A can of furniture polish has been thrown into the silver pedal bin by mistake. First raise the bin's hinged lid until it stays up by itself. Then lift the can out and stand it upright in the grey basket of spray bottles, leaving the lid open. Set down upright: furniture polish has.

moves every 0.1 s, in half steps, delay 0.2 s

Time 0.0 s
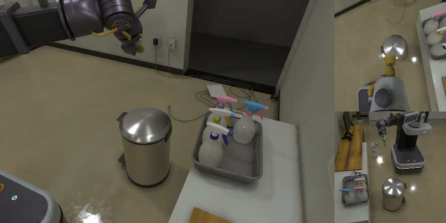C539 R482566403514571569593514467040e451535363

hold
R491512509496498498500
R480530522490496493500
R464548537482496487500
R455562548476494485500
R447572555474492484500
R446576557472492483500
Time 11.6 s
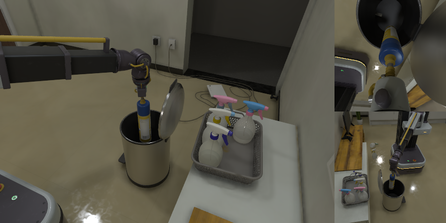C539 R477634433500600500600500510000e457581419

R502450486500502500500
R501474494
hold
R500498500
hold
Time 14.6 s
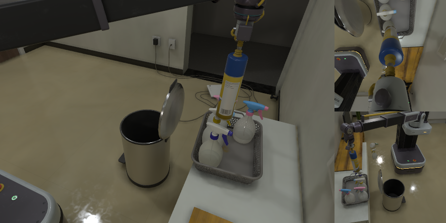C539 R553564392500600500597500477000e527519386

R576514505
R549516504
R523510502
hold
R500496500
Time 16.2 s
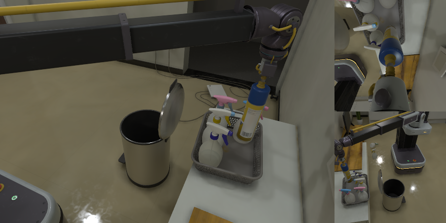C539 R574592392500600500596500473000e550541386

R500598500
R500586500
R500560500
R500540500
R500524500
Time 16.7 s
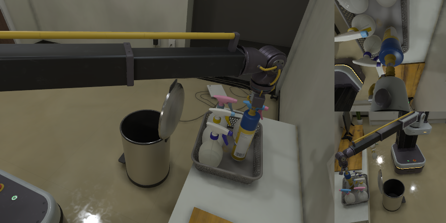C539 R574618392500600500596500473000e550566386

R498520499
R498512499
hold
hold
R500502500500500500530
R500498500
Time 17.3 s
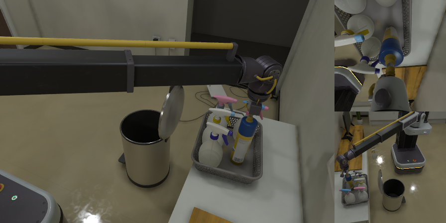C539 R574623392500600500596500473000e550573386

R500488500
R500476500
R498456499
R496442498500500496500
R485434495503500484500
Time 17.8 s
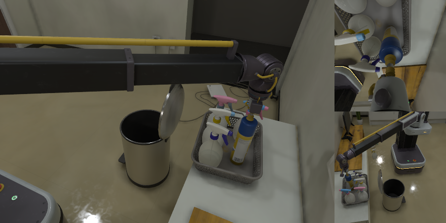C539 R574621392500600500596500473040e550570386

R470440493508500473500
R462450492508500466500
R462460492509500465500
R463468490509500465500
R461468489509500465500
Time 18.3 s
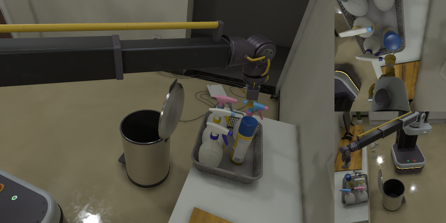C539 R568606391517598504595484473040e536557383

R465468491508500466500
R468472493507500468500
R476478494506500476500
R484486497505500485500
R494494499501500492500
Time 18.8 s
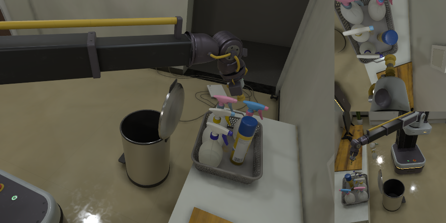C539 R559597388546588512586458471040e513554376

hold
R500500500
hold
hold
hold
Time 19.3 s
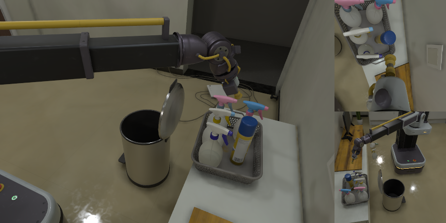C539 R557595388553584513583453470040e507554375

hold
hold
hold
hold
hold
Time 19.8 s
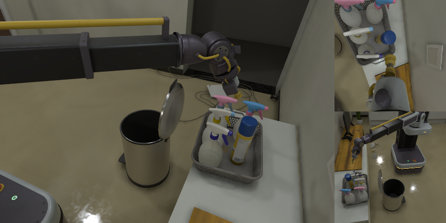C539 R557595388553584513583453470040e507554375

done
